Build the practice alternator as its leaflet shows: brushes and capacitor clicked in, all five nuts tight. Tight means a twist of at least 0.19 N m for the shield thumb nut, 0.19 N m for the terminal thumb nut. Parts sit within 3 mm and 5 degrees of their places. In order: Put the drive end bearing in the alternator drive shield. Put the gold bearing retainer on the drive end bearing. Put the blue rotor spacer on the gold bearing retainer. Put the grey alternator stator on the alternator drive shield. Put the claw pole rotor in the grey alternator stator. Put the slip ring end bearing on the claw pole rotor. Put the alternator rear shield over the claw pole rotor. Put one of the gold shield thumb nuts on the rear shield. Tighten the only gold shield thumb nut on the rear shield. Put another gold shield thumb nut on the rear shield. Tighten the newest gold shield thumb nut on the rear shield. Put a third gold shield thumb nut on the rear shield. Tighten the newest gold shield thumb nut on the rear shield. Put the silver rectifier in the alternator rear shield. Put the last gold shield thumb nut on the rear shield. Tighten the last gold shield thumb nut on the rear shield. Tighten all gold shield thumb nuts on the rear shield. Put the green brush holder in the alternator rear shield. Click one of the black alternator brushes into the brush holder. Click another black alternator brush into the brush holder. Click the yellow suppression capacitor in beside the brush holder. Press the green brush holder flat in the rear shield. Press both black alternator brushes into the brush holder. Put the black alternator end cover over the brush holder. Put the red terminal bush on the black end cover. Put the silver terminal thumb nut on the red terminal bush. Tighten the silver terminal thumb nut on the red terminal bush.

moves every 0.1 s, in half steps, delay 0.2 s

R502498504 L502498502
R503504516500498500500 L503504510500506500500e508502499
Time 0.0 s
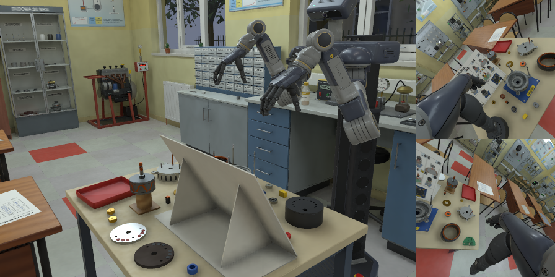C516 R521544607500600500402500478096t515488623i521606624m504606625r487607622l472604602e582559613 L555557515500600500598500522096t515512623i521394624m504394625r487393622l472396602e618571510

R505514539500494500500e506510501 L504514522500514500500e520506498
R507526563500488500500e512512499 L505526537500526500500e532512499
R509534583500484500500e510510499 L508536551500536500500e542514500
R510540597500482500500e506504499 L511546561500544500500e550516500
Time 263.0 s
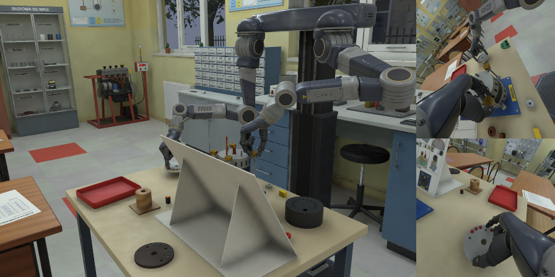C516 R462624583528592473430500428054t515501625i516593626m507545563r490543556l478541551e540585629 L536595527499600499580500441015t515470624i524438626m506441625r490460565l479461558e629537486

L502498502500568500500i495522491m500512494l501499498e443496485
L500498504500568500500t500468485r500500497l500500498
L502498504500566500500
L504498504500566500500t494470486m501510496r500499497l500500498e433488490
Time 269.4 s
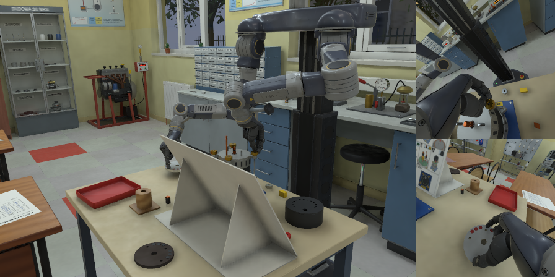C516 R463624583528592473430500428054t515501625i516593626m507545563r490543556l478541551e540585629 L537595530501600501446501416000t510444616i523446624m508439625r490457556l478458551e587530482

Lt508490495m498518491
L497504490498496502500t508492496i497511495m499516492
L493504483496494504500t506506502i498501498m499507495r500500503l500501501
L494504481494492503500t504524506i501490501m498495499r500504505l501501504
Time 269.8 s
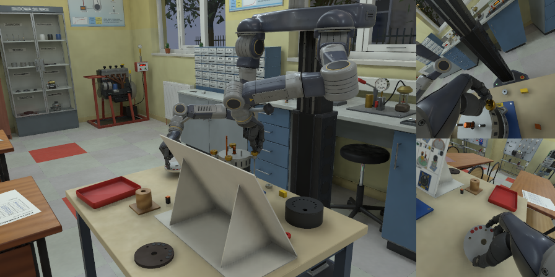C516 R463624583528592473430500428054t515501625i516593626m507545563r490543556l478541551e540585629 L537594530501600501446502416000t510445617i524447624m507440626r490457556l478458551e587530482

L494504481496490504500t502532508i500487501m500490500r500503508l501502505
L495506486496490502500t502537509i500485501m499492500
L499508484496490500500t504541510i499491501r500499504
L500510482496474502500t505544509i500497500r500500502l500500502
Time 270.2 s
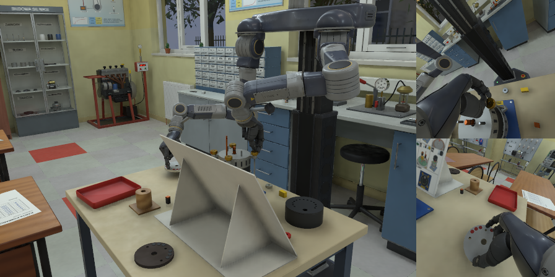C516 R462624584528592473430500428054t515501625i516593626m507545563r490543556l478541551e540585629 L536594530500600500449500414000t512446615i524438625m507435625r490460561l479459555e589530482

L498510480496436502500t506548509r500500502e565508492
L498512476496408502500t507551508r500500501l500500502e593510492
L502514472496398502500t506552507e606514499
L506520480498398500500t504543503e606516507
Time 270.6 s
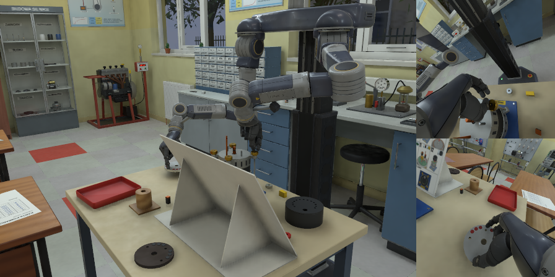C516 R462624584528592473430500428054t515501625i516593626m507545563r490543556l478541551e540585629 L535593531500600500479500402014t517459618i524430625m506430625r490460566l478460558e600531480

L508520479498398500500t506542503l500501501e601510513
L510522479498400500500t505541502e593504516
L516524481498404498500t506540501e584522525
L519524486500418498500t503520504i500505500m500506500e571540532
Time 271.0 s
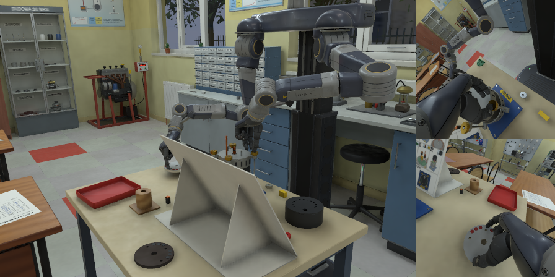C516 R462624584528592473430500428054t515501625i516593626m507545563r490543556l478541551e540585629 L534592530499600499551500414024t515469622i524430625m506430625r490460566l478461559e620532481

L521522490502454500500t502507504i500511500m500512500l501500500
L519522492500488498500t503505504i500511500m500512500
L514522495500502498500t503503504i500505500m500506500
L508522497500506498500t503502504i500504500m500503500
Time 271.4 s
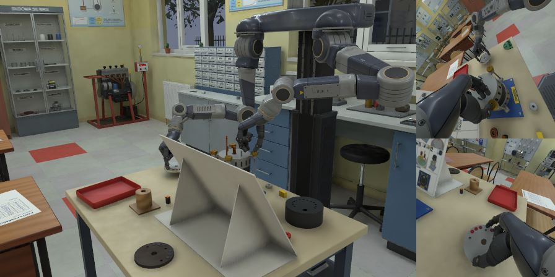C516 R462624583528592473430500428054t515501625i516593626m507545563r490543556l478541551e540585629 L535592528499600499583500445010t512463621i524438625m507438626r490460566l479461559e628536485

L506522499500506498500t504508503i499503499m500503498r500500499
L504522500500514498500r500500498l500500499
L504524500500536498500t504505502i499507498m499507498l500500498
L506522499500556498500r500499498
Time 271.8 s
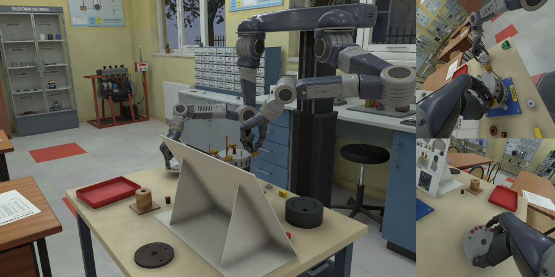C516 R463624583528592473430500428054t515501625i516593626m507545563r490543556l478541551e540585629 L535592528499600498580500440002t512459621i524441626m507443625r490460566l479461559e627536484

L506522499500564498500
L506522499500566496500t502502501i499505499m500504498r500499498
L508524497500566496500t501500501i499505499m500504498l500499499
L508524497500566498500t500499500r500500498l500499498e438500493
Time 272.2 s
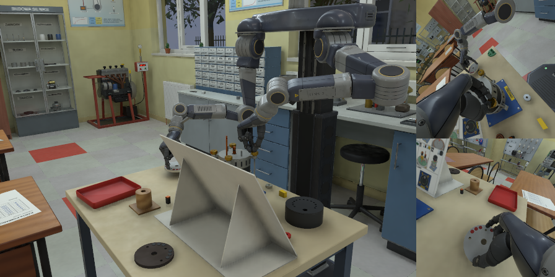C516 R462624583528592473430500428054t515501625i516593626m507545563r490543556l478541551e540585629 L535592528499600499550499413000t515460621i524444625m506447625r490459563l479461557e617535482

L508524495498568498500t499498500i499505499m500503499
L509524493496568498500t499496499i499505498m500502499r500500498
L509524491496566498500m500502499l500500499
L509524489496566500500t498495498i500505498r500499498l500499498e435492504
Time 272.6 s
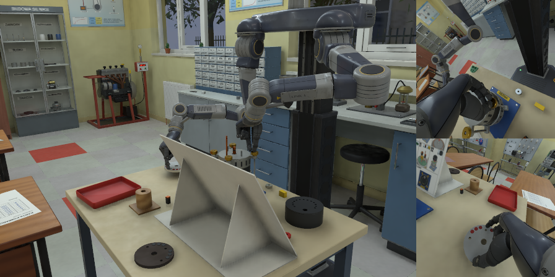C516 R462624584528592473430500428054t515501625i516593626m507545563r490543556l478541551e540585629 L535592529499600500502500400000t518461622i522446625m506451623r490459561l478460556e603533480

L509522485496566500500t499495498i500506498m500502499r500499498e433486506
L510522483496558498500r500499497l501499498e439490509
L508522481494534497500l500499498
Lt499498500i500505499m500501500r500499498
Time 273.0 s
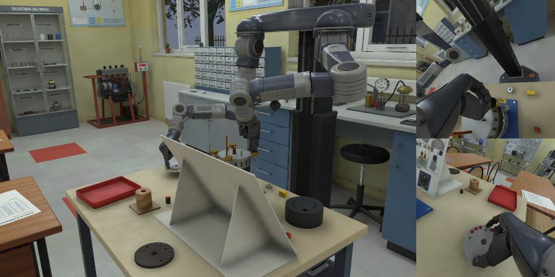C516 R462624584528592473430500428054t515501625i516593626m507545563r490543556l478541551e540585629 L535592530499600501455501411000t518458621i522447624m506452622r490458559l478459554e589531482

Lt499499500l500500499
Lt499500500i500504499m500499500r499499499
L503502494500500500500l500500499
hold
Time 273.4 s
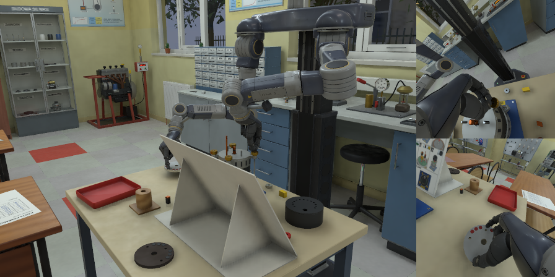C516 R462624584528592473430500428054t515501625i516593626m507545563r490543556l478541551e540585629 L535592530500600501447501415000t517458621i522447624m506452623r490457557l478458552e587530482

Lt499500500r500500499
Lt498505502i500501500m500498502r500501500l501500501
Lm500498501r500501502l501501502
L502502498t499502501i500502500m500499501
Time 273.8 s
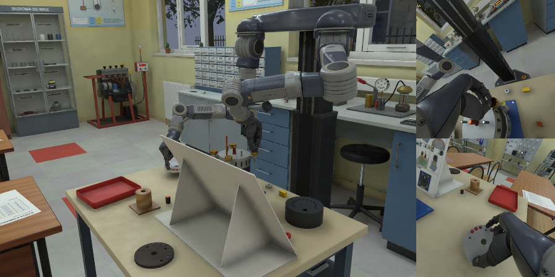C516 R462624583528592473430500428054t515501625i516593626m507545563r490543556l478541551e540585629 L535592530500600502446502416000t517458621i523446625m506451622r490457556l478458551e587531482

Lt499500500i499503499m500501499r500500501
L502500500500500500500t499499499r500500499
Lt500498499i499503498m500502499l500499499
Lt500498499r500499498
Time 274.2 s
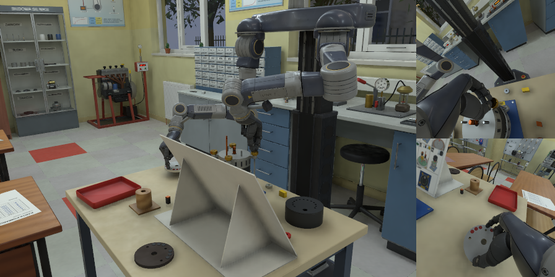C516 R462624583528592473430500428054t515501625i516593626m507545563r490543556l478541551e540585629 L535592530500600502446501416000t517460622i523447625m506450623r490458558l478459553e587531482

Lt500503501i500501500m500499501r500499499
Lt499504501r500500501l500500501
L503510494496496502500t499506501i500497500m500495501
L505522486492494501500t499509502i501490501m501488502r500502505l501502505
L505524484492492501500t500514503i501485501m501483502r500501503l501501503
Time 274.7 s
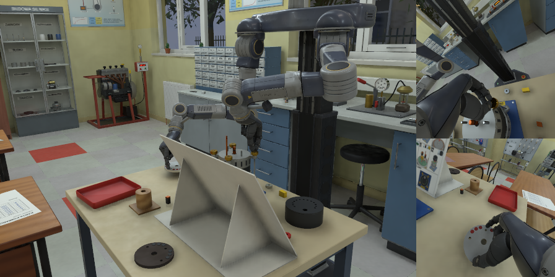C516 R462624583528592473430500428054t515501625i516593626m507545563r490543556l478541551e540585629 L535592530500600502446502416000t516461622i523448625m506450624r490457557l478458552e587531482

L505522486496492500500t500516504i501485502m500485501r500502506l501502505
L505522488498492500500t502520504i501486501r500501505l500501504
L503520490500490500500t503524505i500496500r500501503
L503520490500462500500t504527506r500500502e541512496
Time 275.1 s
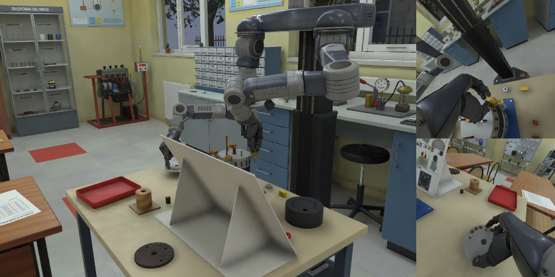C516 R462624584528592473430500428054t515501625i516593626m507545563r490543556l478541551e540585629 L535592529499600498451498413013t513460620i524432626m506432626r490460563l479461557e589531482

L505520490500424500500t505530506e577520495
L505520488500404502500t505533506i500501500l501500500e600524499
L507522487500400502500t507535505e606526507
L509522487500400500500t508536505e605522513
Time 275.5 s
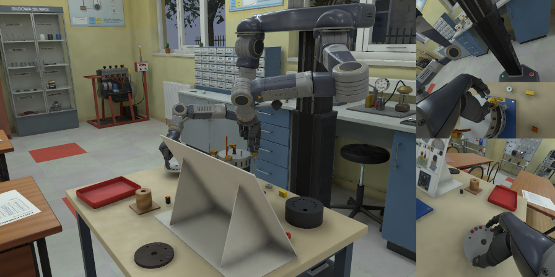C516 R462624584528592473430500428054t515501625i516593626m507545563r490543556l478541551e540585629 L535592530499600498487498401018t512463620i524429626m506430625r490460566l478461559e603533480

L511522485500400500500t509536504e597514518
L511524487500402500500t511536503e587510520
L515524489502408500500t512536503
L515522493504432500500t505503503i500509500m500509500
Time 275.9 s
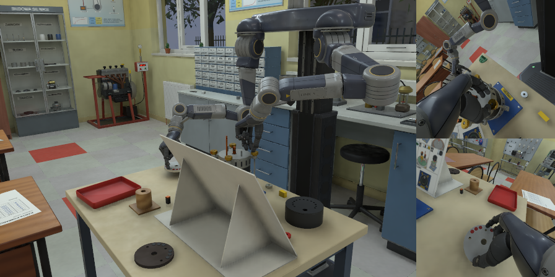C516 R462624584528592473430500428054t515501625i516593626m507545563r490543556l478541551e540585629 L534592529498600497557498418023t512468622i524430625m506430625r490460566l479461559e622534483

Lt495491499i500512500m500512500
L502502502500498500500t494495499m500511500
L500502502500506500500t497498499i499501500
L502502502500508498500t499488499i499500499m500499499
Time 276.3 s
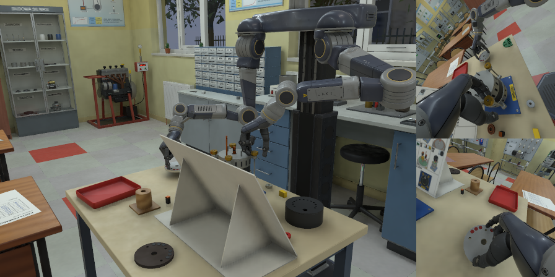C516 R463624583528592473430500428054t515501625i516593626m507545563r490543556l478541551e540585629 L536595527499600498584500445031t517484625i524437626m506439626r490460566l479461559e629537485

L504500500500508500500t500485499
L504500500498520500500t500485500i500499500
L504500500498544498500t500488500
L502500502500562498500t500498499i500503499m500502499
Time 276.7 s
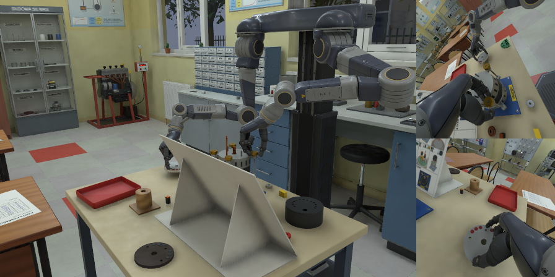C516 R462624583528592473430500428054t515501625i516593626m507545563r490543556l478541551e540585629 L536595528499600498580500440021t515474624i524437626m506439625r490460566l479461559e627536485

L500500502500566498500t501488495i498512496m500509497r500500498l500500498
L500500504500566498500t502475489i497519493m500514494r500500497e441496487
L502498502500566498500t502469486i497520492m499515493r500500497l501500497
L504498502500566500500t500469486m499512494r500500497
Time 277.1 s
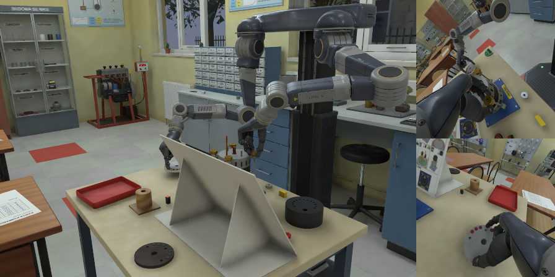C516 R462624583528592473430500428054t515501625i516593626m507545563r490543556l478541551e540585629 L535595527500600498547498412016t517470624i524437625m506441624r490460565l479461558e616535482

L506498503498566498500t501468486i497523492m500512495r500500497l501499497e434488492
L508498505498568498500i496525491m501507498r500500497
L510498503498568498500i495526490m500505498r500500497l500500498
L512500503498568498500t499470487m500502499r500499497l500500498e430482502
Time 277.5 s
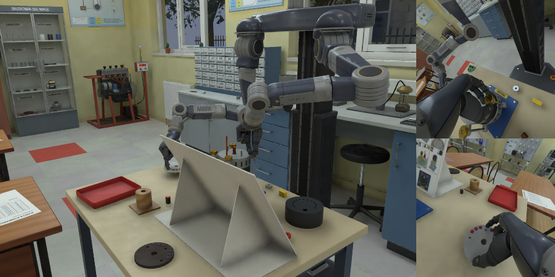C516 R462624583528592473430500428054t515501625i516593626m507545563r490543556l478541551e540585630 L535595527499600498499498400009t517467623i526435626m506449622r490460561l479460555e602533480

L512500501498568498500t496473488i495522492m500499500l500500498
L510498501498554498500t494475490i494521493m501496502r500499498l500499498
L512498499498528498500t493478491i495520493m501494503
Lt501482493i497520493m501493503r500499498l500499499
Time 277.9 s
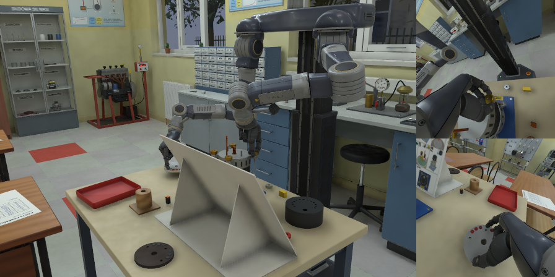C516 R462624583528592473430500428054t515501625i516593626m507545563r490543556l478541551e540585630 L534595528499600499453498412007t516466623i525435627m505453621r490459558l479460553e588530482

Lt501485494i497520493m501492503l500499499
Lt501486495i497519494m501492504r499499499
L506498501500500500500m501491504r499498499
hold
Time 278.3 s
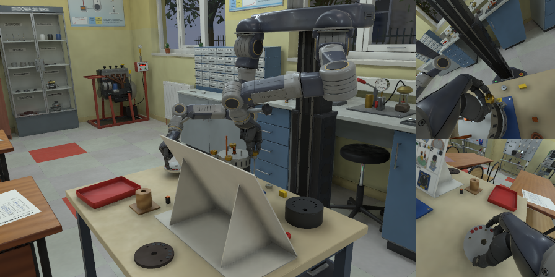C516 R462624584528592473430500428054t515501625i516593626m507545563r490543556l478541551e540585630 L534595528499600499447498415007t514465622i524434627m506452621r490458556l478459551e587530482

L506500499t501486495i497522492
Lt502482494i496525491m500503500
hold
L502500500500500500500i497521493m500502500
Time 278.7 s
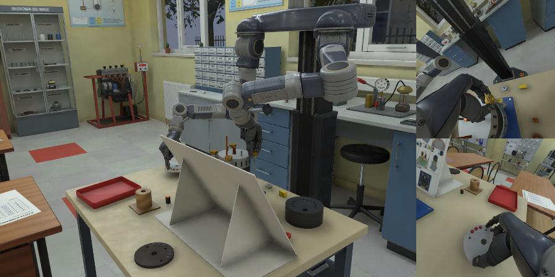C516 R462624583528592473430500428054t515501625i516593626m507545563r490543556l478541551e540585629 L534595528499600499447499415010t514466623i524436627m506447624r490457556l478458551e587531482

hold
hold
Lt502480493i496522492m500499500
L502500500500500500500
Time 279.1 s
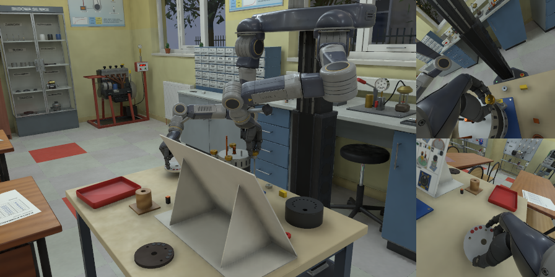C516 R462624583528592473430500428054t515501625i516593626m507545563r490543556l478541551e540585629 L534595529499600500447499415009t514467623i524436627m506448624r490457556l478458551e587531482

Lt503481493i496521492
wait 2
L506500499498498500500t502483494i497519493
L510500495498496498500t501492498i499509498
L511500493498494498500t500501500i500499500
L510500495498494498500t501502500i500498500m500498500
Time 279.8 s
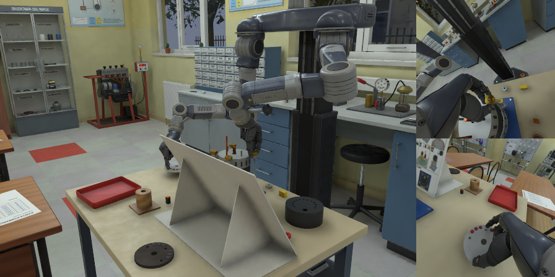C516 R462624583528592473430500428054t515501625i516593626m507545563r490543556l478541551e540585629 L535595528499600500448499414010t514467623i524436627m506448624r490457556l478458551e588531482

L508500495498494500500t501503500i499497500m500497500
L508500495500488500500t501504500i499497500m500496500
L510500497500456500500t500508500i499493499m500484501r500501502l500501501e545508494
L510500497498420500500t500506500i500496498m501482501r500502506l501502505e581514493
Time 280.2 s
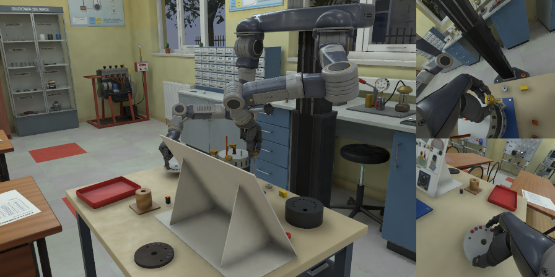C516 R462624584528592473430500428054t515501625i516593626m507545563r490543556l478541551e540585630 L535595528500600499452499412014t514469624i524433627m505446624r490457556l478458551e589531482

L508500499500404500500t501503501i500499499m501483501r500501504l500501504e601516497
L504500502500400502500t501501501m501494501r501503504l500501503e602516505
L500498502500400502500i500502500m500500501r500502504l500500502
L494500499500400504500e589502514
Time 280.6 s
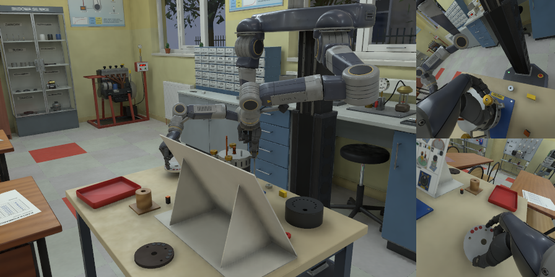C516 R462624583528592473430500428054t515501625i516593626m507545563r490543556l478541551e540585629 L536595527501600499500499400032t514476624i524428626m506429624r490459560l478460555e604534481

L496502502500404502500m499502501r500500502l501500502
L502500502500412500500t500497500i500504500r500499503l501501503e564522526
L502500500500444502500t500488500i500510500m500509501r500499502
Lt500487500i500510500m500512500
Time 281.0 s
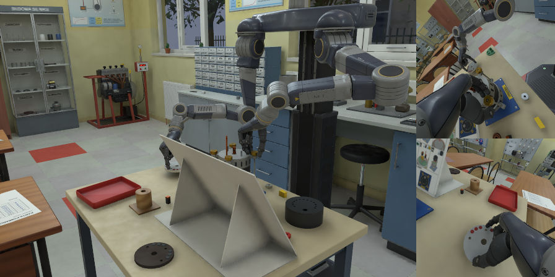C516 R462624583528592473430500428054t515501625i516593626m507545563r490543556l478541551e540585629 L536595528501600499567499426031t515476625i524431625m506430625r490461564l478460557e623534483

L500502500498502500500t500495500i500506500m500512500
L500502502498508500500t500501499i499501499m500506500
L502502502500508498500t501485496i498508498m500503498r500500499
L504502500500510498500t502472491i498512496m500506496r500500497l500499498
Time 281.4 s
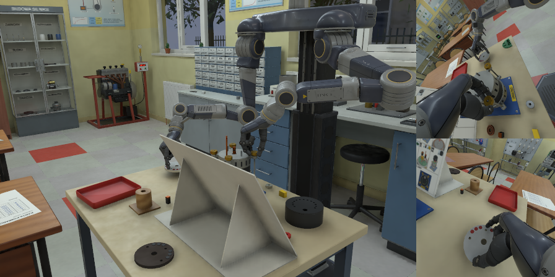C516 R462624583528592473430500428054t515501625i516593626m507545563r490543556l478541551e540585629 L536595528500600499582500443017t515471626i524438626m506440626r490460566l479461559e628538486

L504502500498528500500t504463485i497517494m499511494l501500497
L502500502498550500500t503466486r500500497l501500497
L502500502500564498500t502470487r500500497l501499498
L502500504500568498500t500472488m500509495r500500497l500500498
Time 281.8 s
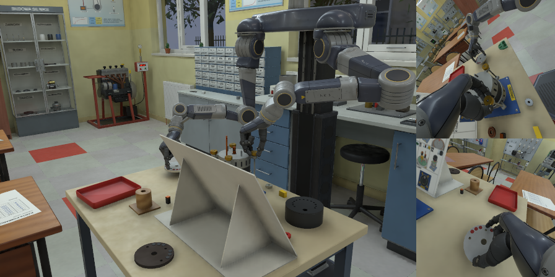C516 R462624583528592473430500428054t515501625i516593626m507545563r490543556l478541551e540585629 L536595527500600499576499435014t516468625i524437626m506441625r490460564l479461557e627537485

L502500504500568498500t498473489i498520493m501507496r500500497l500500498
L502500504500568500500t495474490r500500497l500500498
L504498504500568500500t492474489l500499498
L506498505500568498500t489474489m500504498r500499498l500499498e428484492
